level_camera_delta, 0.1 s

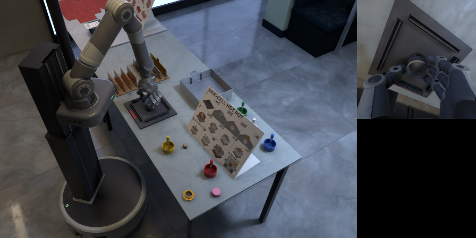R -183 1335 1412, 2 100 -1, 85 -2 -52, 51, tips 0 -37 176, 30 32 178, 0 37 179, -30 32 178. Base. Camera 2199, 0 73 69, 100 0 0

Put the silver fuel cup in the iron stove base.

R500504499500500500485t500503500i500500500m500494499r500500500 B500500500
